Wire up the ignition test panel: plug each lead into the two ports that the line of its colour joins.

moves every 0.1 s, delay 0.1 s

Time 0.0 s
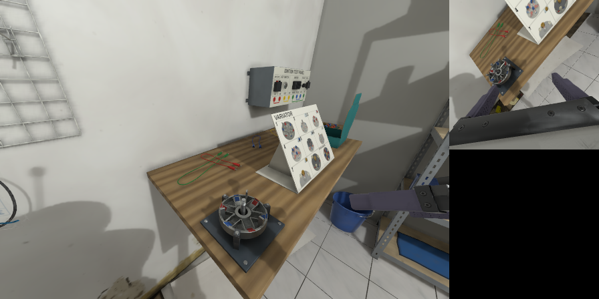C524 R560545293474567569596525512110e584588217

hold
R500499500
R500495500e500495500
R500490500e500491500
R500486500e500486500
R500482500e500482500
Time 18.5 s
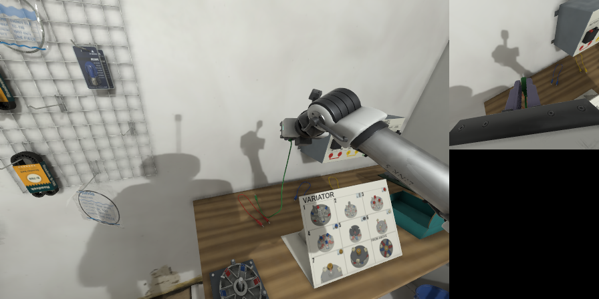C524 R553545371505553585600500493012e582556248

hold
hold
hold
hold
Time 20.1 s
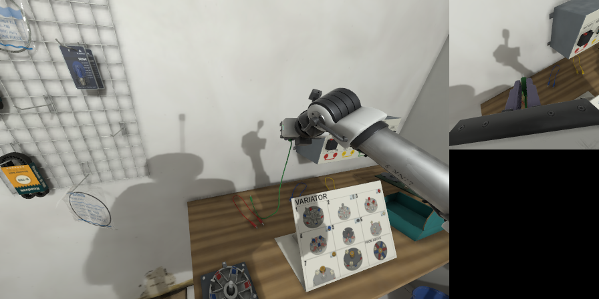C524 R553545371506553585600500493012e581556248

B506473500
B507471500
B507468500
B508466500
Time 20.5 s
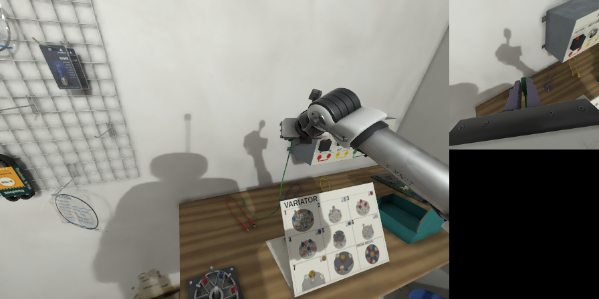C524 R553545371506553585600500493012e580556248

B508463500
B509462500
B509460500
B509458500
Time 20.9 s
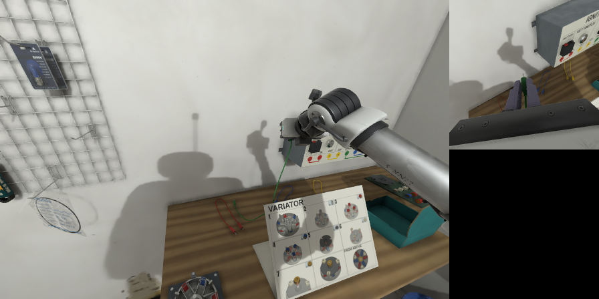C524 R553545371506553585600500493012e582556248

B510456500
B510455500
B511455500
B510454500
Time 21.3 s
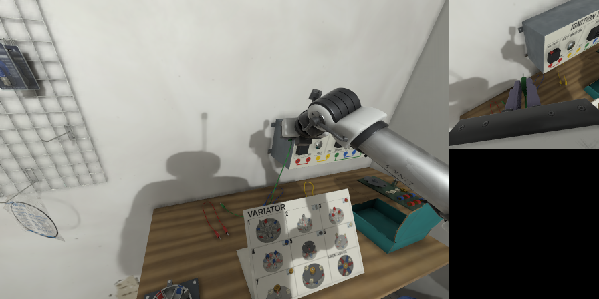C524 R553545371505553585600500493012e580556248

B511453500
B511452500
B511452500
B511452500
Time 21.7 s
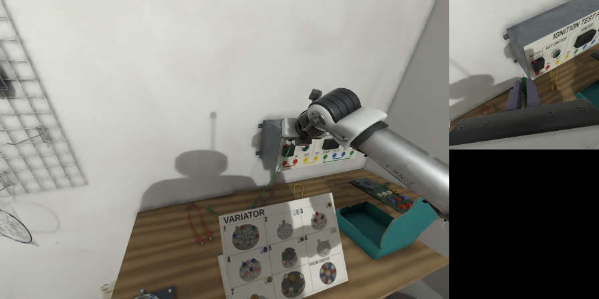C524 R553545371505553585600500493012e582556248

B511451500
B511451500
B510452500
B510453500
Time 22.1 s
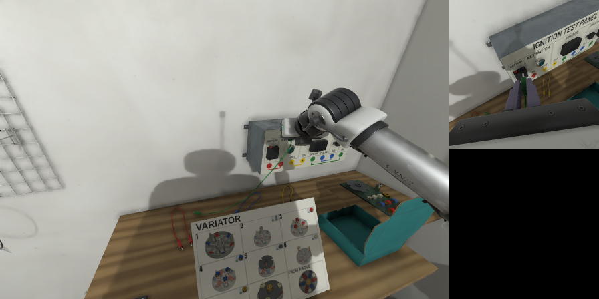C524 R553545371505553585600500493012e582556248

B510454500
B511455500
B511456500
B510457500
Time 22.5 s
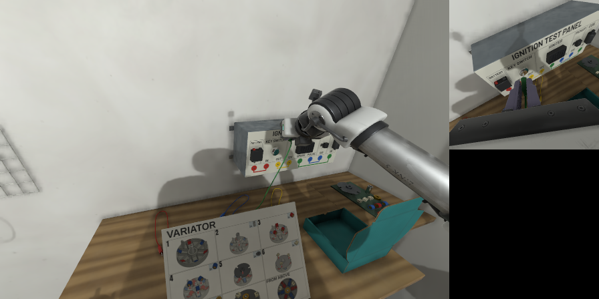C524 R553545371505553585600500493012e580556248

B509458500
B509460500
B509462500
B508464500
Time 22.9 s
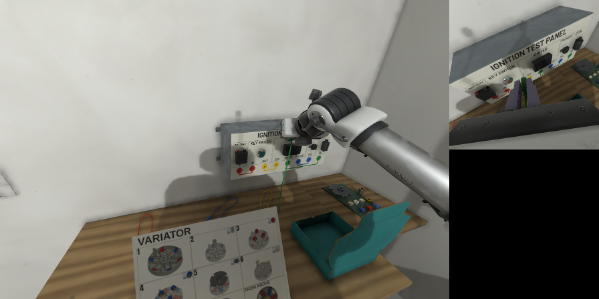C524 R553545371505553585600500493012e582556248

B507466500
B507469500
B507471500
B506473500
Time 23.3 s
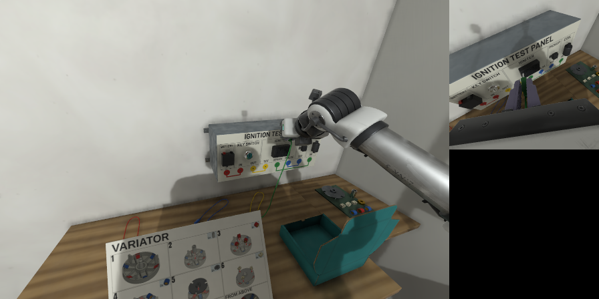C524 R553545371505553585600500493012e580556248

B505476500
B505479500
B504481500
B504484500
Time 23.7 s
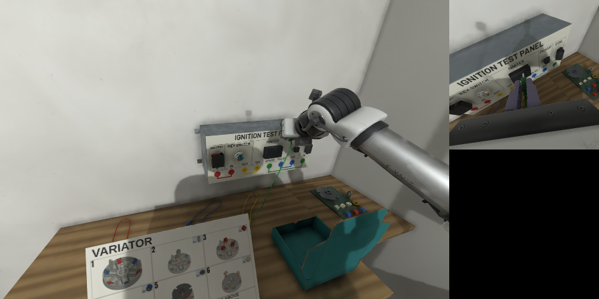C524 R553545371505553585600500494012e581556248

B503487500
B502490500
B501493500
B501496500
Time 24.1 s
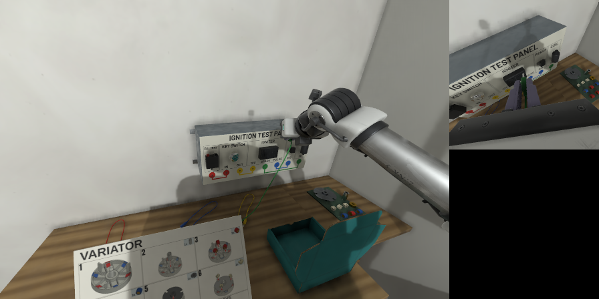C524 R553545371505553585600500494012e582556248

hold
hold
hold
hold
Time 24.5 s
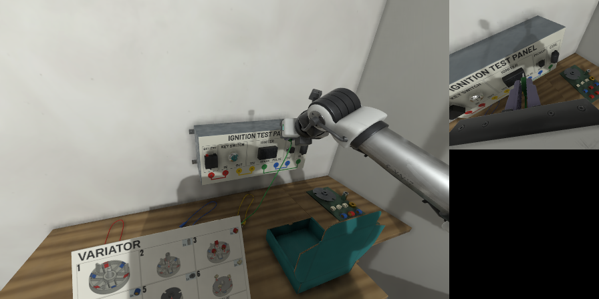C524 R553545371505553585600500493012e582556248

hold
hold
hold
hold
R501502502500499500500
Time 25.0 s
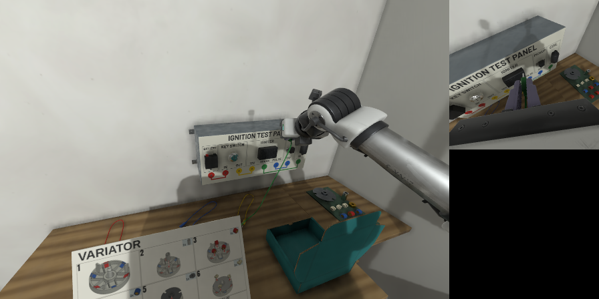C524 R553545371505553585600500493012e582556248

R505509506500497500500e501503500
R510518512499494500500e503508499
R516527516499491500500e504511500
R520533520499488500500e504512501
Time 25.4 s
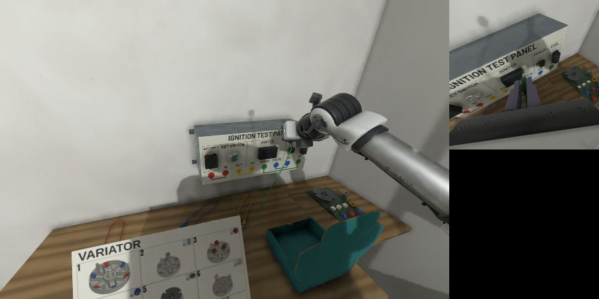C524 R555550375501554584600500499012e583558249

R525537521499487500500e503510502
R528538521499488500500e503511505
R531538520499489500500e502508508
R534538518499490500500e501506510
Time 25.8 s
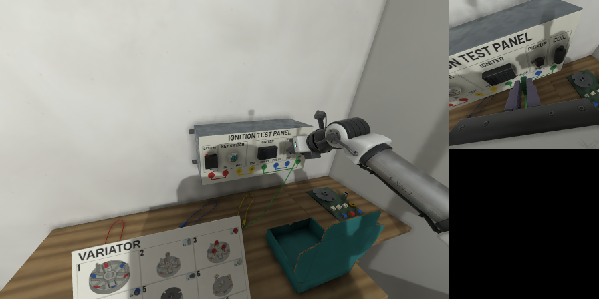C524 R564563382488555583599500515012e584562250

R538536516499491500500e499502512
R539534514499493499500e498500513
R540530511499496499500e498500514
R536526508499498499500e498499513
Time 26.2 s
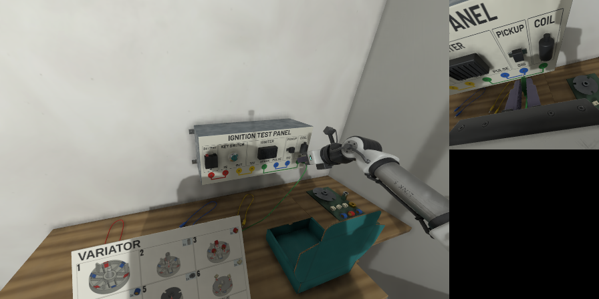C524 R581579390477556579596500528012e584564256

R529519505499499499500e498499510
R519512503e499499508
R510506501e499499503
Re500500502
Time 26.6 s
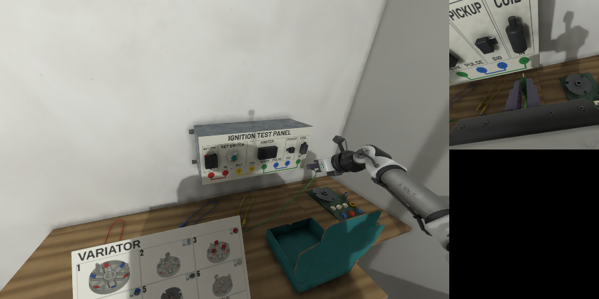C524 R592587392476557579596500529012e583564259

hold
hold
hold
hold
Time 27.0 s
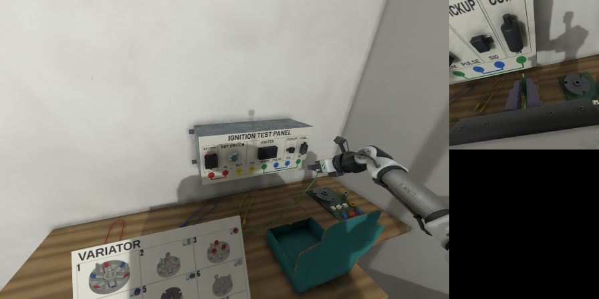C524 R592587392477557579596500529012e583564259

hold
hold
hold
hold
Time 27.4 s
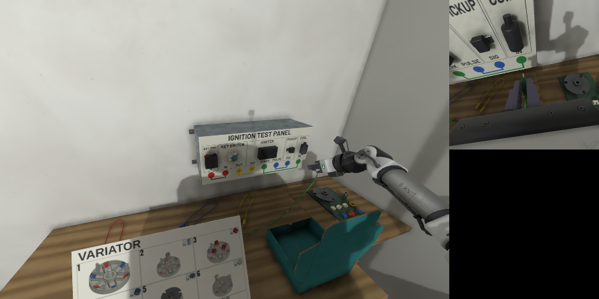C524 R592587392477557579596500529012e583564259

R499501504
R497502509
R495504515
R495505519
R495505517
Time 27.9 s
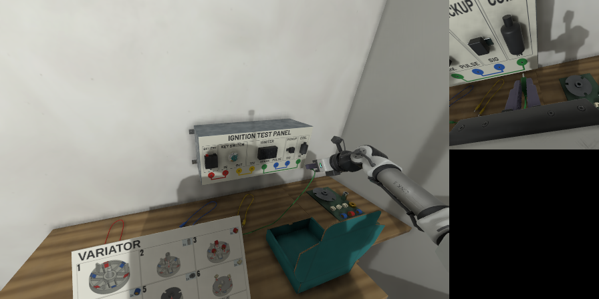C524 R591588397477557578596500529012e582565264

R497503512
R498501506
hold
hold
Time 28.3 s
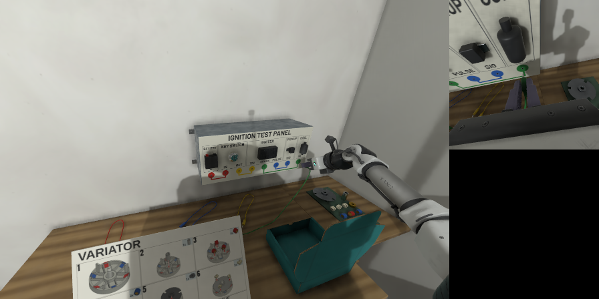C524 R590589401477557579596500529012e581565267

hold
R500500500
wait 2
R500501502
R499501504
R498501506499500500500
R498500506
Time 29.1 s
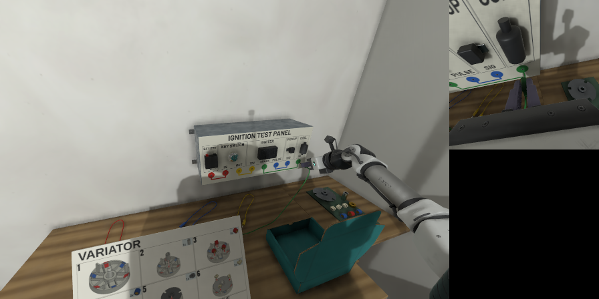C524 R589589402477557578596500529012e581565269

R499499506
R499500505
R498500506
R498500507
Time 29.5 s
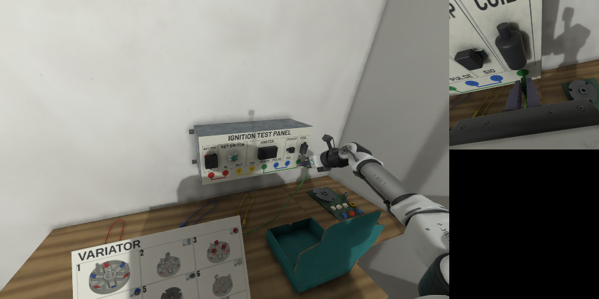C524 R589589404477558578596500529012e580565272

hold
hold
hold
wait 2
R498501505
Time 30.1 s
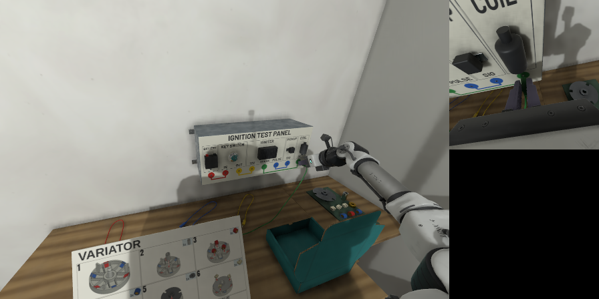C524 R588589406477558578596500529012e580565273

R497501508
R497501510
R496501511
R496501512
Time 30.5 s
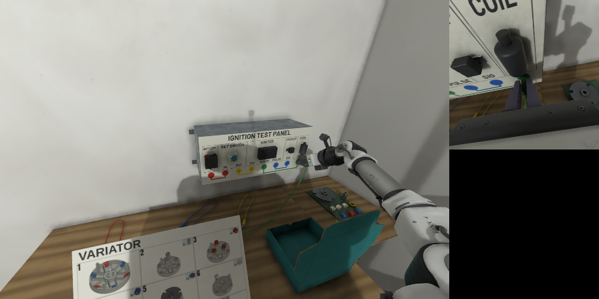C524 R588589407476559577596500529012e579565275

R496501512
hold
hold
R498501506
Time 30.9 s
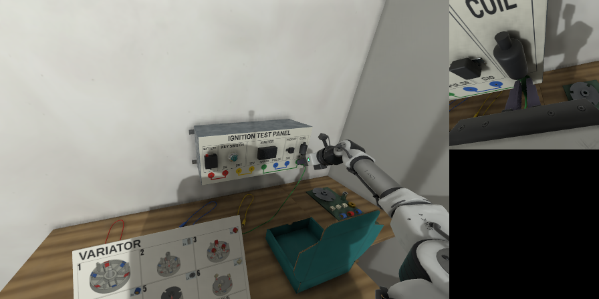C524 R588589408476559577596500529012e578566277

R498501503
R499501500
R499501498
R500500498
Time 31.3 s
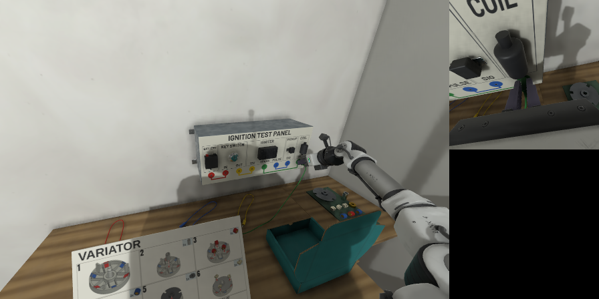C524 R588589407477558578596500528012e579565275

R499500498
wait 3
R499500500
R499500502500500501513
hold
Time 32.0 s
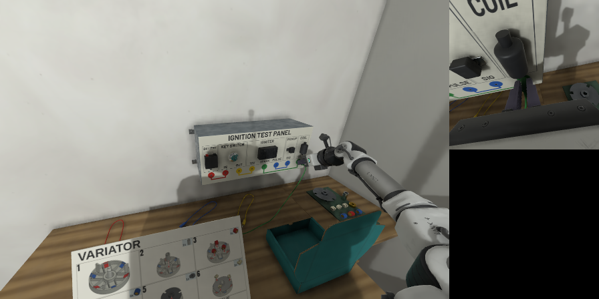C524 R588589408477558578596500528012e579566274

hold
hold
hold
R500500500
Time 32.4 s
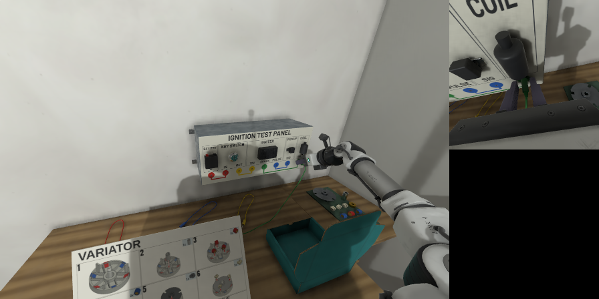C524 R588589408477557578596501528025e579566275

R500500499
R501497494
R503493488500499499500
R501488478500498499500
R496486470500496500505
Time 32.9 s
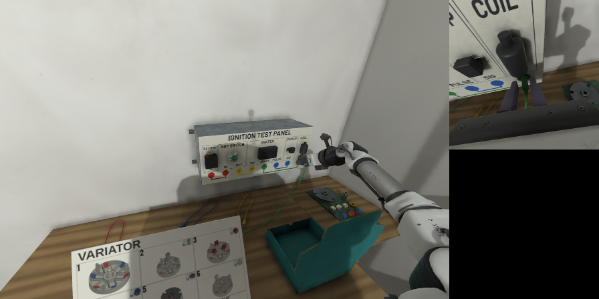C524 R588588406477557578596500528025e580565272

R486484465500492501500
R474484464499488500509
R463485464499485500500e504494472
R457486464500484500512
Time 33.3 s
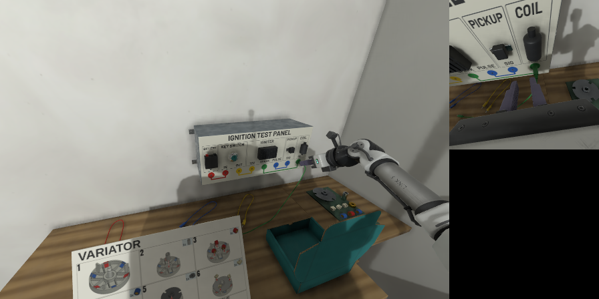C524 R581581391467558575592500540033e583562258

R456486463500483501500
R456487463500482501504
R457487465500482501500
R460488468500484501500
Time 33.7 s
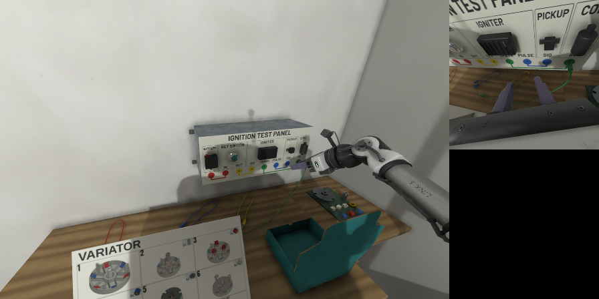C524 R566576377453558567582500558043e584562250

R469491475500487501500
R479494483500491500500
R489497492
hold
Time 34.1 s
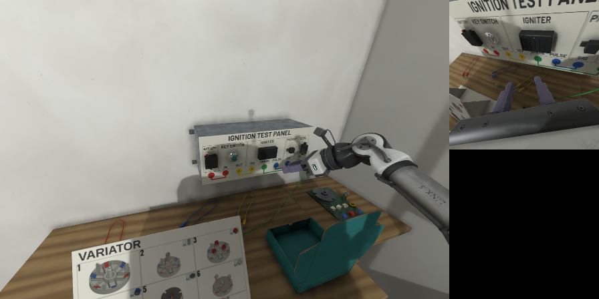C524 R553572366442557558570500571043e585564246

hold
hold
B500503500
B499510500
B497519500
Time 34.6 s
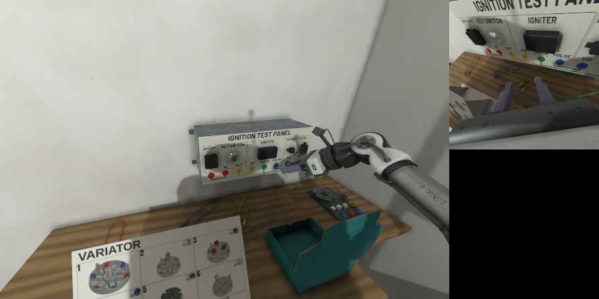C524 R552572366441557557569500572043e584564245

B496528500
B496533499
B496533499
B496529500
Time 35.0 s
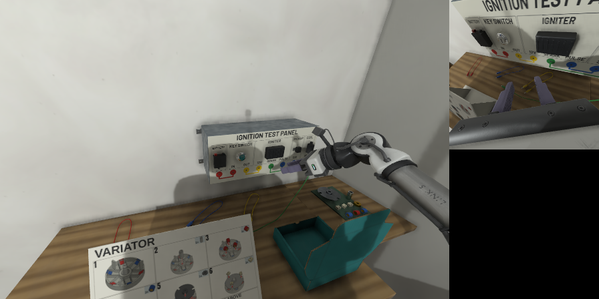C524 R552572366441557557569500572043e585564246

B497521500
B499510500
hold
hold
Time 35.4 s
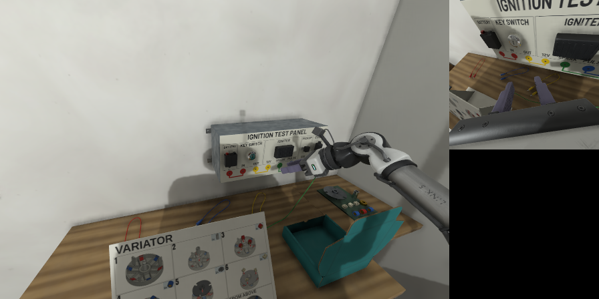C524 R552572366441557557569500572043e585564246

hold
hold
hold
hold
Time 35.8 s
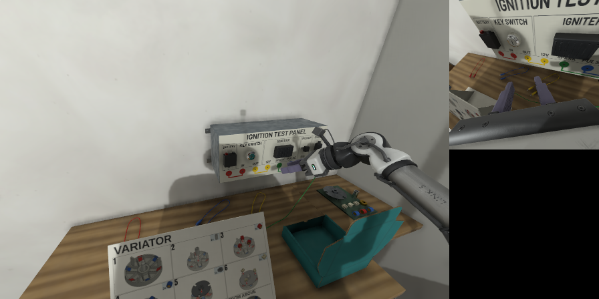C524 R552572366441557557569500572043e585564246

hold
R498502501500499500500
R493508503499497500500e500500506
R485519507498493500500e499498513
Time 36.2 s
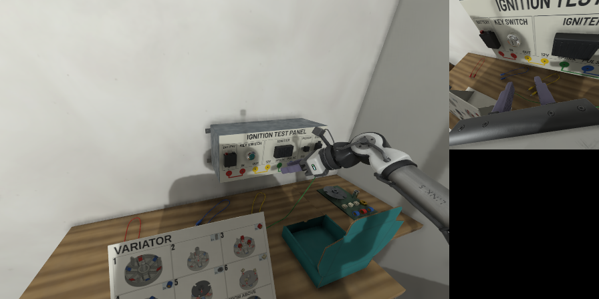C524 R552572366441557557569500572043e585564246

R476530509497488499500e498498521
R467540511497484499500e496497529
R460548511496480499500e494498535
R454554509496478500500e492499540
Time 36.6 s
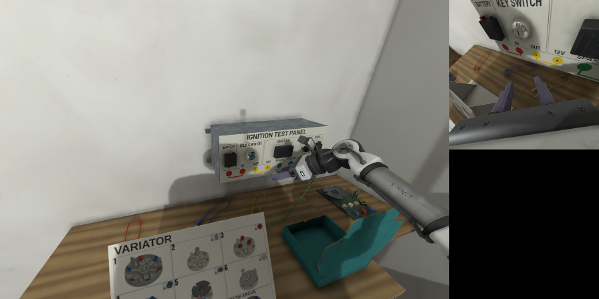C524 R540586370432560542554503584043e583563258

R451558505497476501500e489498543
R451561501498476501500e485496545
R453560497498476502500e481495547
R456558493499477502500e479497547
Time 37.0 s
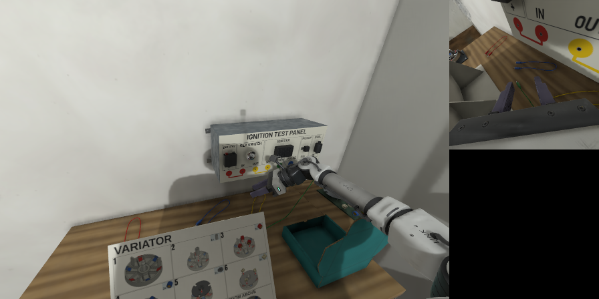C524 R523607371423561518527506596043e579562271

R461554491500479502500e476495544
R467550489501481502500e474494541
R473544489502483502500e473495538
R480538490503485502500e474496533
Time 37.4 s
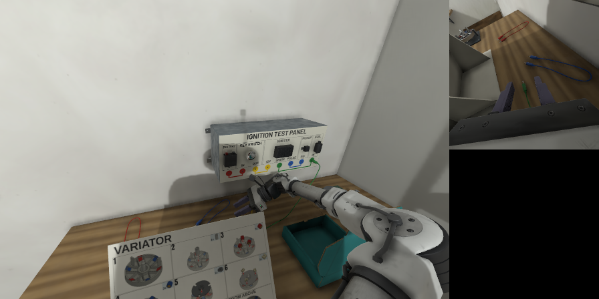C524 R507630368419558493497508600043e570561290

R485532492504487501500e476497528
R489525494504490501500e479496522
R493519495504493500500e483496517
R496514496503495500500e486496512
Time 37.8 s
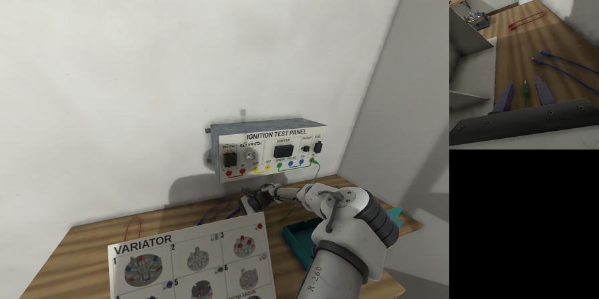C524 R500644364420557481478503598043e560560301

R498508498502496500500e491498508
hold
hold
hold
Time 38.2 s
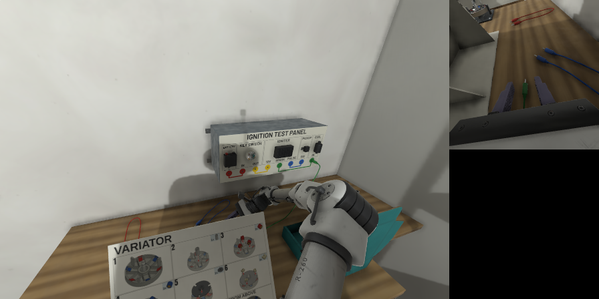C524 R499648363421557478473500596043e556559305

R498506498500497500485
R497512496500493500500e499514507
R497517495499490499500e500523509
R497519496499490499500e500526509
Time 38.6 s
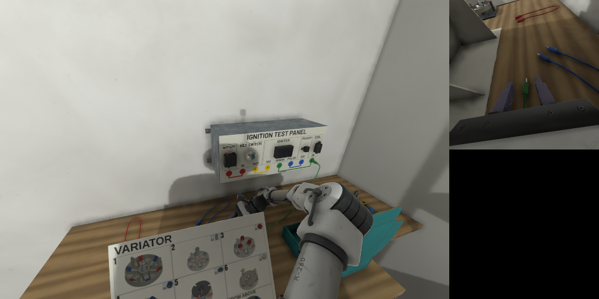C524 R498652362423557471465500594035e556564307

R498518497500493500500e502523505
R499514499e503517502
R501509499500499500500e503512501
R500506500e504509498
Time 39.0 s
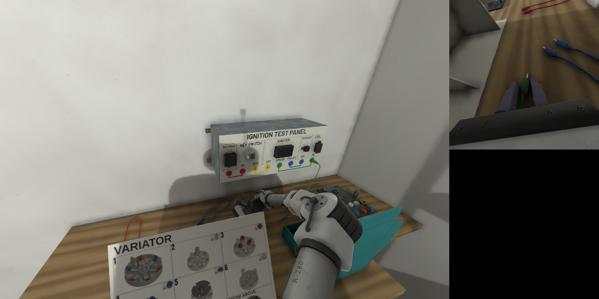C524 R497657361425557466459500591028e556570309

hold
R500506500500500499472
hold
hold
hold
